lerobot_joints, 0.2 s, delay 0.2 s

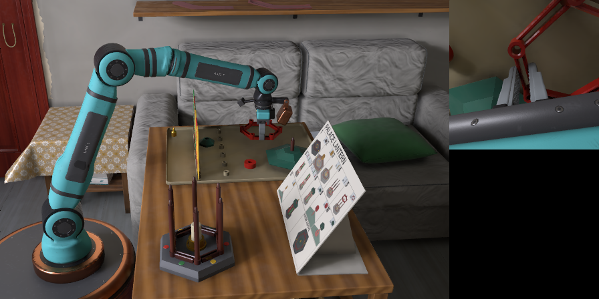R joints -31 19 89 0 73 21, 721 405 62, 0 0 -100, -18 98 0, 15. Base. Camera 944 -1379 931, -18 87 -46, 98 21 0
{"j1.pos": -31.5, "j2.pos": 18.6, "j3.pos": 88.5, "j4.pos": 0.1, "j5.pos": 72.6, "j6.pos": 20.8, "grip.pos": 13, "forward.pos": 0.0, "left.pos": 0.0, "turn_left.pos": 0.0}

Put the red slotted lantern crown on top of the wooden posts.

{"j1.pos": -24.6, "j2.pos": 12.8, "j3.pos": 93.0, "j4.pos": 0.0, "j5.pos": 74.0, "j6.pos": 8.8, "grip.pos": 0, "forward.pos": 0.0, "left.pos": 0.1, "turn_left.pos": 0.0}
